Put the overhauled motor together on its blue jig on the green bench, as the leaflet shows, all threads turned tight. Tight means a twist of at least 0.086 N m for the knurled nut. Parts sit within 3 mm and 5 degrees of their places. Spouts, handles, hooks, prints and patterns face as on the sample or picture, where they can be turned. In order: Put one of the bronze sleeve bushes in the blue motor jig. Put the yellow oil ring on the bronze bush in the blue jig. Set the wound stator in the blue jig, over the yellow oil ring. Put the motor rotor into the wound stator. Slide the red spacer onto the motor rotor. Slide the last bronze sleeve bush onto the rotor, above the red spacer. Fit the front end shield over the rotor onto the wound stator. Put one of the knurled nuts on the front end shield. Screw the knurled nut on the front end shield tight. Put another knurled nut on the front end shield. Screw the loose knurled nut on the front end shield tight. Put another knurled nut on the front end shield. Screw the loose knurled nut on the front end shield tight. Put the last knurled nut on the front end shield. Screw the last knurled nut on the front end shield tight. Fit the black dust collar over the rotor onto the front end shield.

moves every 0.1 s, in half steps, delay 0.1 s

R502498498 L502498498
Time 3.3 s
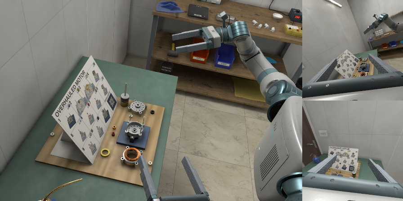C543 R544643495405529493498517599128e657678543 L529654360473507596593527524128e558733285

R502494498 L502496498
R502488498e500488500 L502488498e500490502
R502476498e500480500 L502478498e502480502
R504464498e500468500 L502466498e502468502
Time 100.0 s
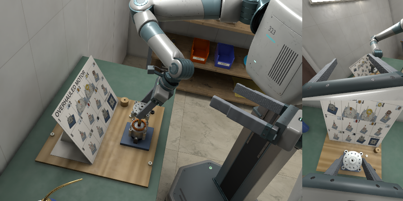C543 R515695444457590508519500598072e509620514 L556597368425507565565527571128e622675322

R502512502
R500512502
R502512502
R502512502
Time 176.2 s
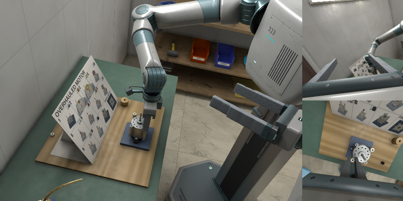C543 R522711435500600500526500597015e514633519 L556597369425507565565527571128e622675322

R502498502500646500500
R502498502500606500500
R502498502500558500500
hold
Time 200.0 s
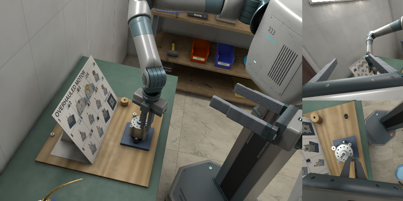C543 R522711435500600500574500433015e506604508 L556597368425507565565527571128e622675322

R504498500498650500504e503530516
R504498500498650500500
R504498500498650500500
R504498500498650500500
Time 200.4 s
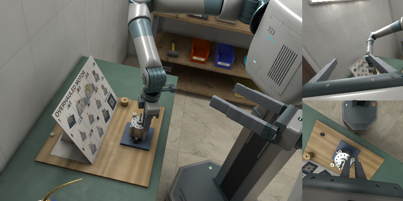C543 R522711435500600500497500400015e507609511 L556597369425507565565527571128e622675322

R504498500498650500500
R504498498498652500500e507536511
R504498498498652500500
R504498498498652500500
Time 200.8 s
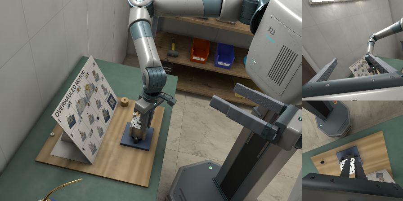C543 R522711435500600501421500439015e508615514 L556597369425507565565527571128e622675322

R504498498498650500500e509536509
R504498498498650500500
R502498498498650502500
R502498498498642502500e509534509
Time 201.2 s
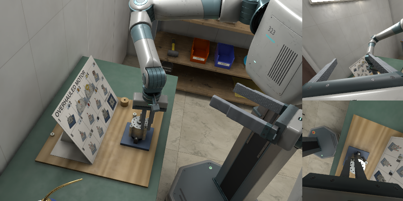C543 R522711435500600501402500522015e510621516 L556597369425507565565527571128e622675322

R502498498498602502500
R502498498498556502500
hold
hold
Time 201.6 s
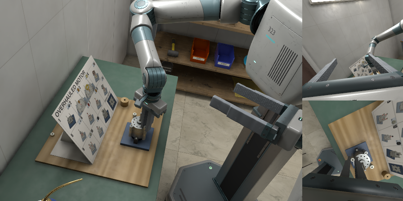C543 R522711435500600500429500570015e510624517 L556597369425507565565527571128e622675322

hold
hold
R502498498498530500500
R502498498498560500500
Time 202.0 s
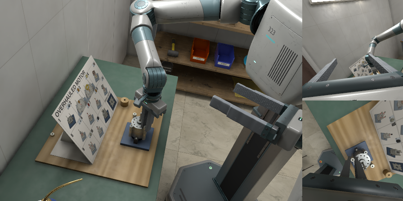C543 R522711435500600500432500573015e510625517 L556597369425507565565527571128e622675322

R502498498498586500500
R502498498498588500500
R502498498498564500500e504512500
hold
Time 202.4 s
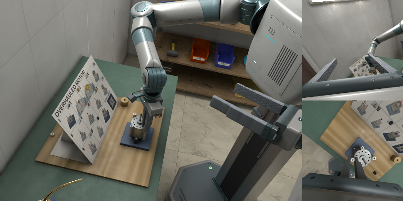C543 R522711435500600500473500596015e512628518 L556597369425507565565527571128e622675322

hold
hold
R500498498500502500500
hold
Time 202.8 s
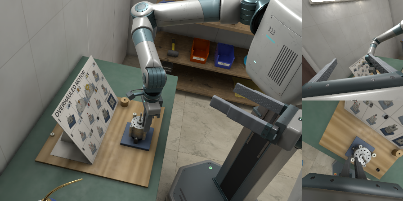C543 R522711435500600500477500597015e512628518 L556597369425507565565527571128e622675322

hold
hold
R500498498498530502500
R500498498498562502500
R502498500498586502500
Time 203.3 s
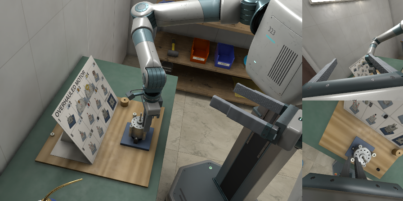C543 R522711435500600500486500599015e512629518 L556597369425507565565527571128e622675322

R502498500500588500500
R504498500500564500500
hold
hold
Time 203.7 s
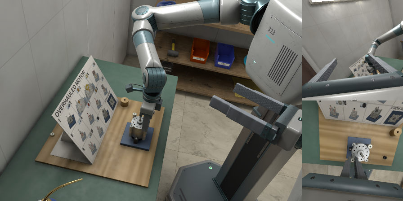C543 R522711435500600501530500595014e513633518 L556597369425507565565527571128e622675322

hold
hold
R502498500498502500510
hold
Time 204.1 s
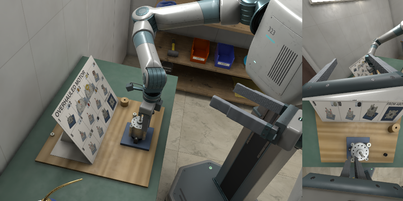C543 R522711435500600500532500595025e513633518 L556597369425507565565527571128e622675322

R502498500
hold
R502494502
R502480502
R502458502
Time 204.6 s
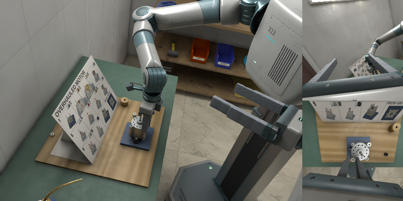C543 R522710435500600500533500594024e513633519 L556597368425507565565527571128e622675322

R500426504500498500500e486456501
R497402510500494500500e484442505
R489400529500482500500e486430527
R479416554502468502500e495436551
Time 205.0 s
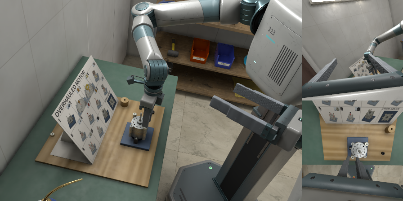C543 R522698435499600500531501595024e511624521 L556597368425507565565527571128e622675322

R466456584502450502500
R454492607502436504500
R447520619500428504500
R443530624500424504500
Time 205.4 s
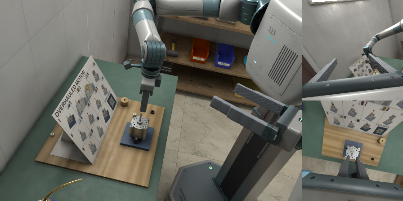C543 R515691449498600500502500600024e514618537 L556597368425507565565527571128e622675322

R445532624498424504500
R445532624498422504500
R445532622498424504500e556480601
R445532622499424506500e557478593
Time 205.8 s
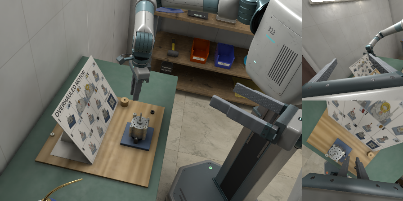C543 R506697470496600497458501591024e523615557 L556597369425507565565527571128e622675322

R445532620499424506500
R445532620498422504500
R447534617498424504500
R448536611496428502500
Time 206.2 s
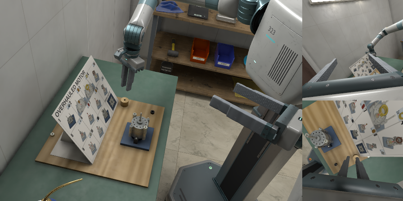C543 R496703490496600494423500564024e533612571 L556597369425507565565527571128e622675322

R450544595496436502500
R455552574498448502500
R462560544498464502500
R468566521500478502500
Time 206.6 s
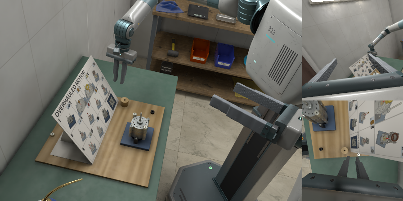C543 R487711506497600491405501532024e537614575 L556597369425507565565527571128e622675322

R472566503500488502500e477524470
R478566496500492502500
R479556494
R485546493
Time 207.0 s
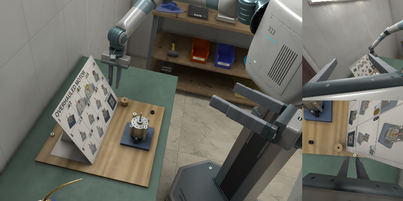C543 R482723507498600490403500525024e534618570 L556597369425507565565527571128e622675322

R492528497
R498514496
hold
hold
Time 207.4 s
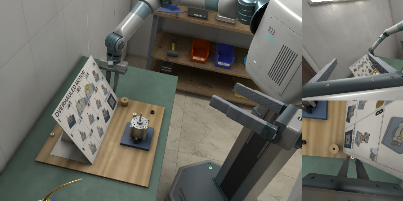C543 R480728507498600490403500524024e533620568 L556597369425507565565527571128e622675322

R502496500
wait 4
R502496500
hold
hold
R502510500
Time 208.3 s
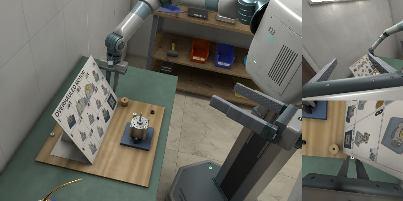C543 R480728506497599490403500524024e533620568 L556597369425507565565527571128e622675322

R502522500
R502532500
R502536500
R502532500
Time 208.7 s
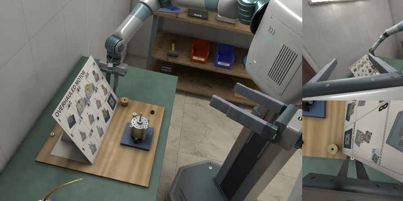C543 R480732507498600490403500524024e532622567 L556597369425507565565527571128e622675322

R504524498
R502514500
hold
R502500500
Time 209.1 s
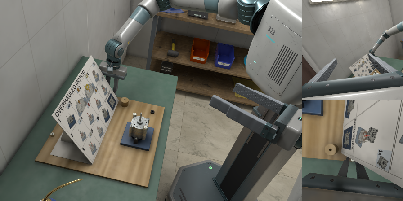C543 R480736507498600490403500524024e532624566 L556597369425507565565527571128e622675322

hold
hold
R502496500500498500476
hold
hold
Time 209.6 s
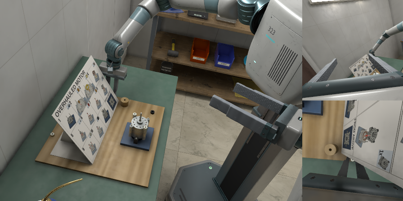C543 R480736507498600490403500524015e532624566 L556597369425507565565527571128e622675322

hold
R504488500
R504470498
R516444497
R537418493
